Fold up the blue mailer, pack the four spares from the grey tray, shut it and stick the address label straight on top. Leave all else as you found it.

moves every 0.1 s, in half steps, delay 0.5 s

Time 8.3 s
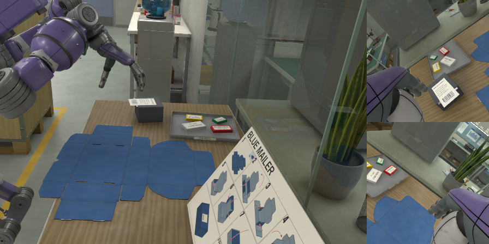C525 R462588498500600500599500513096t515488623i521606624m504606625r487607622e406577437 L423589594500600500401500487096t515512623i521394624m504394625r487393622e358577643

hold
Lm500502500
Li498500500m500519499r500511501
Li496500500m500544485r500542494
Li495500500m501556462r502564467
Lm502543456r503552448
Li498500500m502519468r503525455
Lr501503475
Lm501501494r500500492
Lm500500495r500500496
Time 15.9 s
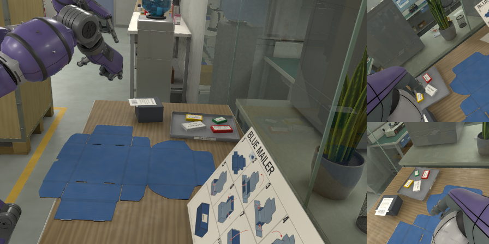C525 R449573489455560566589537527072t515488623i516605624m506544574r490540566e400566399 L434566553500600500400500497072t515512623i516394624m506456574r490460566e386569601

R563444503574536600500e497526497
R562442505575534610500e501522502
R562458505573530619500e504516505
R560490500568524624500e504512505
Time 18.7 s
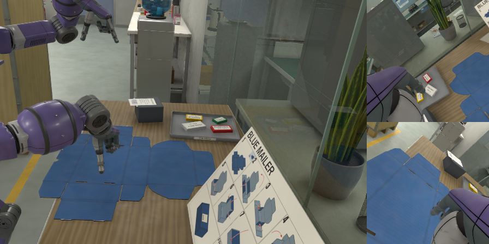C525 R455638469509600498505502600072t515488623i516605624m506544574r490540566e397592398 L434566553500600500400500497072t515512623i516394624m506456574r490460566e386569601

hold
R500508500t500505501i500496501 L497514488499500498500t500495501i500504501e493500506
R501516502t500510501i499490501 L493532475501500496500t500490501i500510501e485498513
R500516500t500508502i500492502r500500499 L485558454500500494500t500488501i500511501e480498516
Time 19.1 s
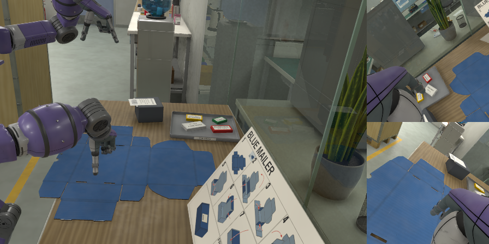C525 R451639469500600499505501600072t515488623i516605624m506544574r490540566e397592398 L434566553500600500400500497072t515512623i516394624m506456574r490460566e386569601

Rt500520503i500481503m500500498r500500497 L480576437499500490500t500489500i499513497e481496514
R500502500501500502500t500503500i500497500m501500500r501500500 L477592427499500488500t500489494i499513489e497514503
Rt500511501i500488501m500500499r500500499 L478590429499500490500t500488487i501514483e517526487
Rt501522499i501478499m500500497r500501498 L479594425502500499500t501488483i501508487e536520471
R500500500t500496499i500505499m500500501r500500501 L481592424504498507500t500495491i501503493e548506455
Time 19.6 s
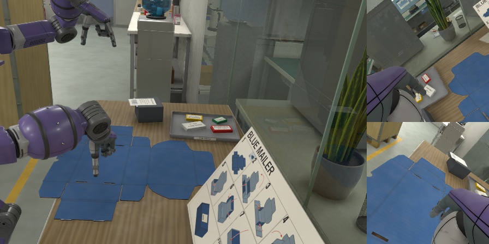C525 R451641469500600499505501600061t515495624i515598625m506544574r490540566e397593398 L433570550502600500400502497061t515505624i516402625m506456574r490460566e385569603

Rt500502499i500498499m500499500r500500501 L481588424507496510500t499498496i499500500e554490447
Rt499483498i499518498m500500502r500499502 L481590424510494512500t499497499i500503499m500500499r500500499e559478436
Rm500500501r500500501 L481586424512492507500t500499498i500501499m500501500e563466420
Rt500491499 L479588425515490500500t500498501i500503499m500500499e565466400
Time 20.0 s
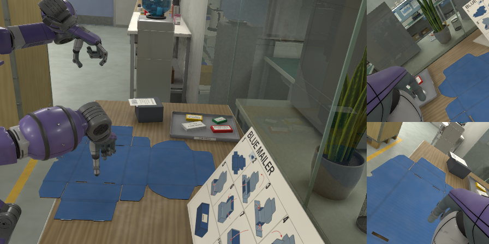C525 R451641469500600499505501600038t515510626i515582627m506544573r490540564e397594399 L429590533508600501400508497034t516488613i516421610m506456574r490460566e386572601

L474590424513490488500t501492498i501507498m500500497r500500497e564468380
L473586427508494477500t501500499i500499500m500499500r500500501e555476370
Re499496498 L472590429492508463500m500500501r500500501e542492384
L471588435477520455500t500504499e530528408
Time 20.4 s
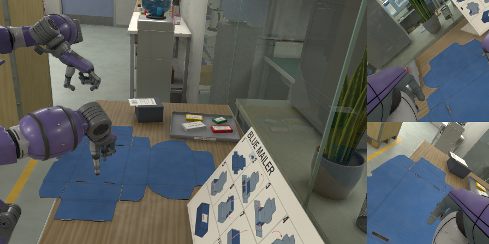C525 R451642469500600499505501600045t515506625i515588626m506543573r490540566e397594399 L425606520502600506400502494030t515485609i516423609m506456574r490460566e395570593

L471578440478520465500e522564425
L474570445489510482500e515584429
L486546458496502493500e506560448
L490532474499500496500e502538462
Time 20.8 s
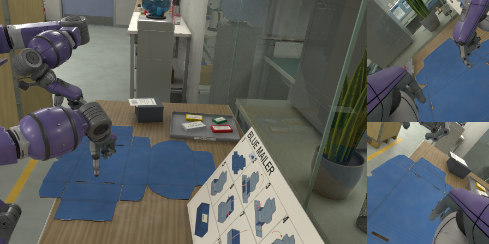C525 R451642469499600499505501600054t515499624i515594625m506543574r490540566e397594399 L421625505512598515401513489025t516481608i516426607m506456573r490460565e408563569

L495514489e501514481
hold
hold
hold
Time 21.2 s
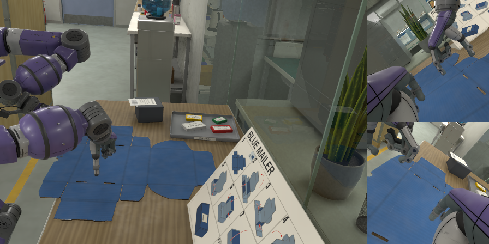C525 R451641469500600499505501600054t515499624i515594625m506543574r490540566e397593398 L416640492533594501406533497029t516484607i516422608m506456574r490460566e413573552

hold
R500524500 L496512501499500498500
R500550500 L490526501
R498576501 L481548499501500496500
R500582500 L477562500500500494500e493552467
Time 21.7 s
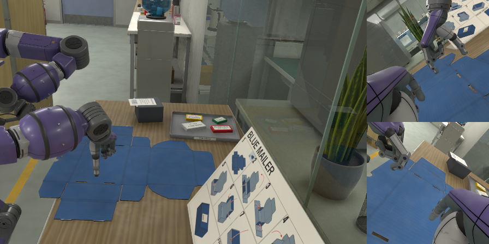C525 R451641469500600499505501600054t515499624i515594625m506543574r490540566e397593398 L415642490534594501406534497029t516484607i516422608m506456574r490460566e413578547

R496564499 L477568500499500490500e491552461
R497536497 L485562500499500490500e489538455
R495528495i500501500 L500548500501500489500e492530471
L515534500502500491500e494526493
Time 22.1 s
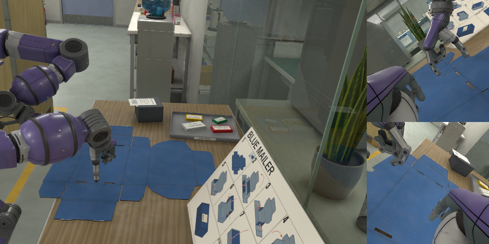C525 R451648469499600499505501600054t515499624i515594625m506543574r490540566e397595399 L414646490535594501406535497029t516484607i516422608m506456574r490460566e413581546

L523520502500500494500e497520511
Ri501502500 L527508501e499510519
L519502501
L508500500500500500500
